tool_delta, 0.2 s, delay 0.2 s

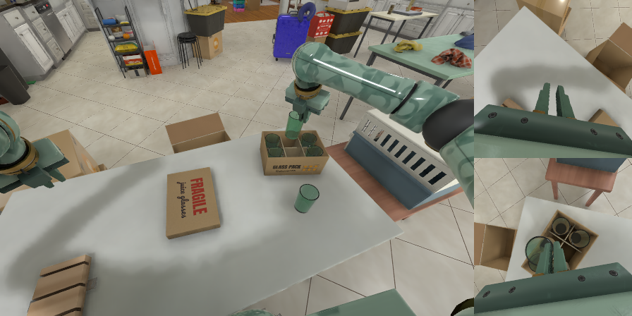R 219 350 502, 25 93 28, 73 1 -68, 5. L -443 360 260, -30 91 27, 68 0 74, 14. Base. Head -12 47. Camera 1342, 0 74 68, 100 0 0

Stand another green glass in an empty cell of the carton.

R476502556500501501495 L500500500 B500500500 E500500
